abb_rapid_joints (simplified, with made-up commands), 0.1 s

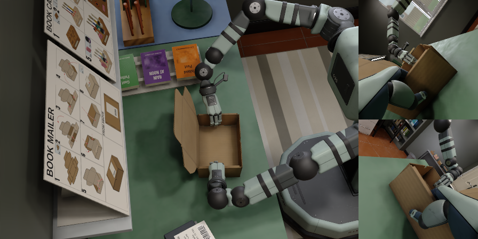R joints 103 28 38 75 -2 -45 -103, 538 -110 28, 1 17 -99, -3 98 17, 2, tips 15 35 102, 16 51 105, 4 49 104, -9 47 101. L joints 77 14 55 17 -20 -87 -96, 588 116 31, -6 -37 -93, 21 90 -38, 5, tips 13 -33 102, 16 -50 103, 3 -51 103, -11 -52 102. Torso joints 635. Base. Camera 803 929 1653, -6 -55 -83, -97 22 -7
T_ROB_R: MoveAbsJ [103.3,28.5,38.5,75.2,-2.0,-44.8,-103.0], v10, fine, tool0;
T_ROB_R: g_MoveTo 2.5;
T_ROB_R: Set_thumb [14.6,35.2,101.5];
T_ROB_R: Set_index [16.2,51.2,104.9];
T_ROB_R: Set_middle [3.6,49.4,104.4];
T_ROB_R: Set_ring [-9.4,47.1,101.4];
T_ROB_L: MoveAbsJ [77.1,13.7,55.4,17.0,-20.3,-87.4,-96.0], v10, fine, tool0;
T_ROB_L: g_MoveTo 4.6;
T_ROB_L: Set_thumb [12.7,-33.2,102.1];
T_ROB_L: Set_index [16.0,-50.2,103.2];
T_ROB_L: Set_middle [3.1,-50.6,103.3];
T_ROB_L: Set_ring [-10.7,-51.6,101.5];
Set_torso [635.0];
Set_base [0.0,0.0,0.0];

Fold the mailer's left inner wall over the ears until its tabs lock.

T_ROB_R: MoveAbsJ [102.7,28.0,38.6,74.1,-1.9,-45.5,-102.9], v50, fine, tool0;
T_ROB_R: g_MoveTo 0.0;
T_ROB_R: Set_thumb [10.9,57.5,88.8];
T_ROB_R: Set_index [16.6,29.1,94.0];
T_ROB_R: Set_middle [3.9,44.8,102.3];
T_ROB_R: Set_ring [-10.1,47.0,101.4];
T_ROB_L: MoveAbsJ [75.9,11.7,55.5,14.2,-13.5,-88.1,-102.1], v150, fine, tool0;
T_ROB_L: g_MoveTo 0.1;
T_ROB_L: Set_thumb [16.5,-60.3,87.1];
T_ROB_L: Set_index [16.5,-34.2,97.2];
T_ROB_L: Set_middle [3.6,-45.0,101.5];
T_ROB_L: Set_ring [-10.2,-48.8,100.3];
Set_torso [633.6];
Set_base [0.0,-0.1,0.0];
